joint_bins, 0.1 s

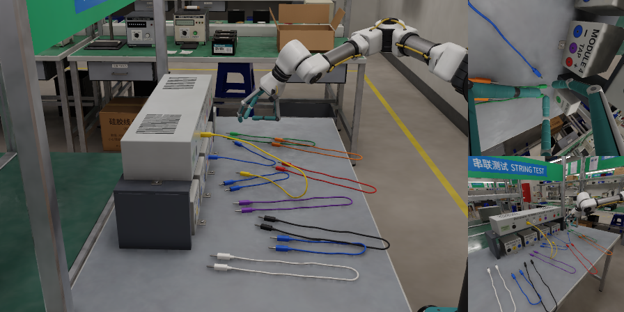R joints 121 68 -120 113 58 -68 79, 706 -457 882, 51 -26 -82, 73 -36 58, 25, tips 0 -16 168, 17 10 200, -17 10 200. Torso joints 222. Base. Camera 674 1190 1460, 4 -92 -40, -100 -4 0

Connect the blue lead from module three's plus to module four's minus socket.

123 122 128 123 127 123 142 36 128 128 128 128 128 128 128 128 128 128 128 128 128
